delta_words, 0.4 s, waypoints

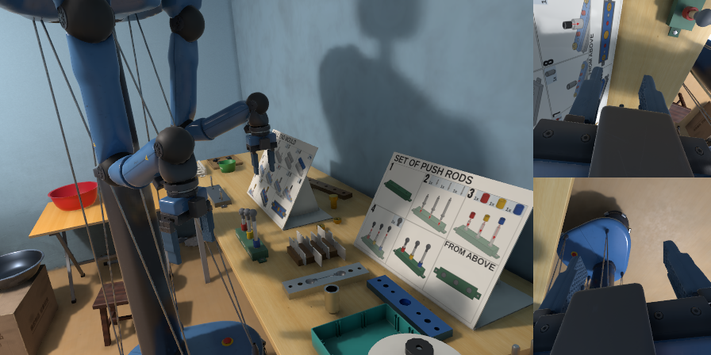R -198 376 735, 0 100 0, -54 0 -84, 94. L -46 375 1256, 0 100 0, -94 0 -33, 46. Base. Camera 573, -3 31 95, 100 10 0

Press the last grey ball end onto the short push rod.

R right 0 ccw 1 L right 9 away 12 tipaway 1 B500500500
